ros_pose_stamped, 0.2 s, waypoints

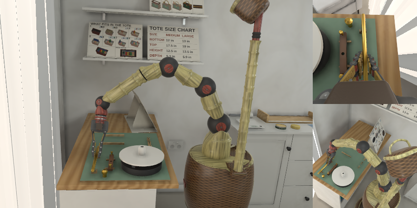R 708 38 63, 8 39 -92, 100 2 9, 15. Camera 538 1411 714, -10 -96 -26, -99 9 5
pose: {position: {x: 0.7078, y: 0.0384, z: 0.0628}, orientation: {x: -0.678, y: -0.706, z: -0.170, w: 0.109}}
gripper: {position: 0.0149}

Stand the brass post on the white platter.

pose: {position: {x: 0.7067, y: 0.0389, z: 0.1033}, orientation: {x: -0.678, y: -0.706, z: -0.170, w: 0.110}}
gripper: {position: 0.0080}
